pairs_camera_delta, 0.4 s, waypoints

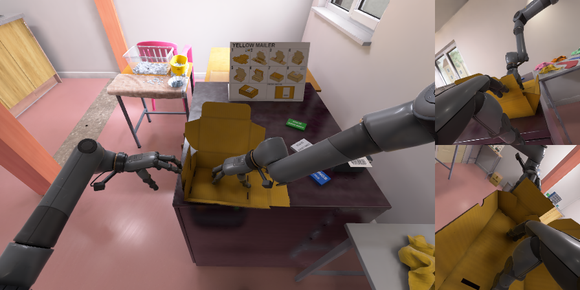R 49 136 706, -4 64 77, -98 -18 10, 96, tips 17 -18 118, 29 107 123, 6 107 125, -13 40 67. L -170 111 648, 59 62 53, -78 59 18, 94, tips 16 9 123, 29 -103 125, 6 -102 124, -13 -40 67. Base. Head 0 46. Camera 1476, 0 -70 -72

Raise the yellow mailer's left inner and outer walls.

R: position x=+3 y=+5 z=+6 rotation rx=-0.8 ry=+1.6 rz=-0.5 thumb thumb_x=-1 thumb_y=+1 thumb_z=+0 index index_x=+0 index_y=+0 index_z=+0 middle middle_x=+0 middle_y=-4 middle_z=+1 ring ring_x=+0 ring_y=+0 ring_z=+0 | L: position x=+53 y=+4 z=+9 rotation rx=+5.5 ry=+1.0 rz=+7.2 grip=+1 thumb thumb_x=+0 thumb_y=+0 thumb_z=+0 index index_x=+0 index_y=+1 index_z=+0 ring ring_x=+0 ring_y=+0 ring_z=+0 | base forward=-1 left=+0 turn_left=+0.0
